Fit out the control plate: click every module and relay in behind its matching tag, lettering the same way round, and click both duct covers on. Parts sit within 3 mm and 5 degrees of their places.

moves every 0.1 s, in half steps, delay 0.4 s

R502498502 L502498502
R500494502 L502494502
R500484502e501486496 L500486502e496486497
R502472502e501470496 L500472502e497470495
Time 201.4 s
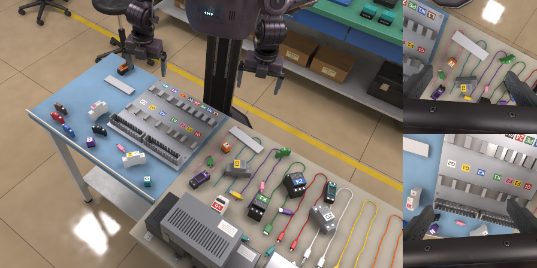C553 R462693466500600500597500476110e415609522 L554686442500600500597500476110e621604473

R502460502e501460496 L501460504e496460497
R499450504e502458498 L501450504e496458499
R500448502e502458498 L502448502e496458499
R502454502e503458496 L500454502e496458497
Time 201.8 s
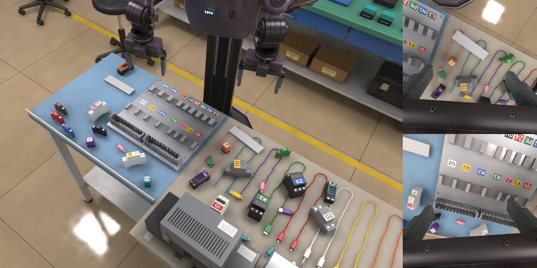C553 R462690466500600500597500476110e415607523 L554683442500600500597500476110e621602473

R502460502e503458494 L500460502e496458497
R502458502e503458496 L500458502e496458497
R502458502e501460496 L502458502e496460497
R502460502e501460496 L502460502e496460497
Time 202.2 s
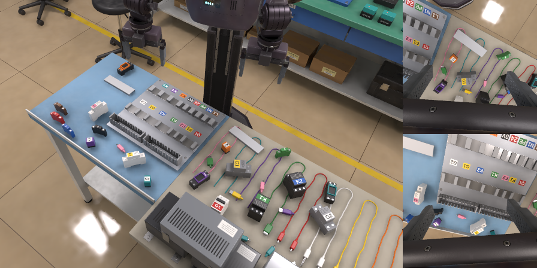C553 R462679466500600500597500476110e415598523 L554673442500600500597500476110e621593474

R500462502e501460496 L502462502e496462497
R500460502e501460496 L500460502e496462497
R502462502e501462496 L500462502e497462495
R502464502e501462494 L502464502e497462495
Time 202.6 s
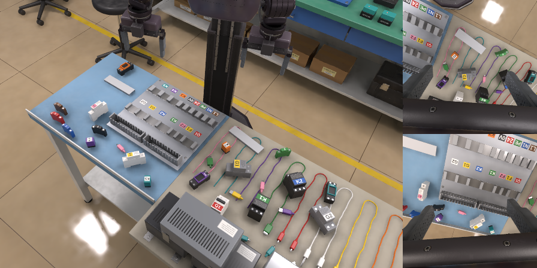C553 R462670466500600500597500476110e415589523 L554664442500600500597500476110e621584474

R500472502e501464492 L502472502e497464493
R500484502e501478494 L501484504e497478495
hold
L500498502
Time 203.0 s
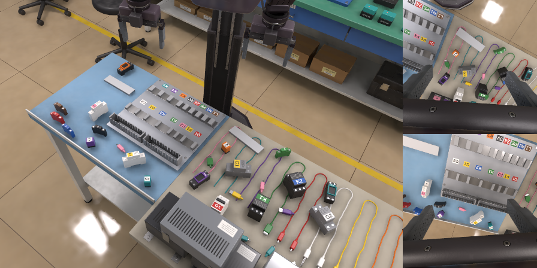C553 R462662466500600500597500476110e415580523 L554655442500600500597500476110e621575473

hold
hold
R500500502500500500464 L502500502500502500460
R492506499 L504504499500510500460
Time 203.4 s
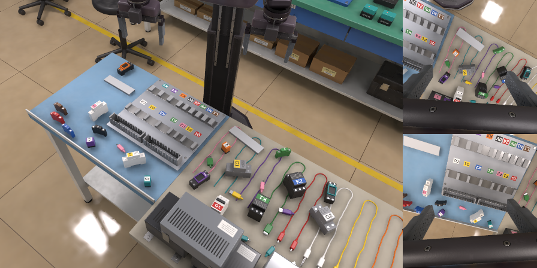C553 R462659466500600500597500476110e415575522 L554653443500600500597500476110e621570473

R481514493 L507510493500520500460
R462526484500502500500 L510520485500534500500
R448538473 L515528480498546500460
R434550467498504500500 L518534475498558500469e499506494
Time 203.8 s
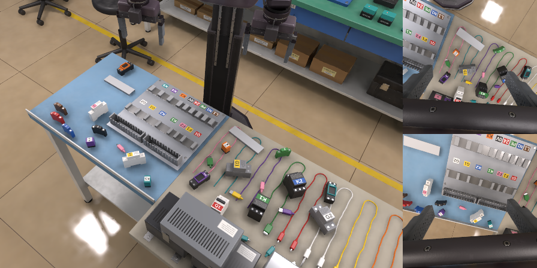C553 R461659466500600500597500476110e415575522 L554653442500600500597500474110e621570473

R425556463498504500500 L521538469500568500500e495506491
R421558463500504502500 L523540469500572500500e496508489
R421560461500504502500 L523542469500572500500e496512487
R425564461e494540475 L523542469498574500500e501526480
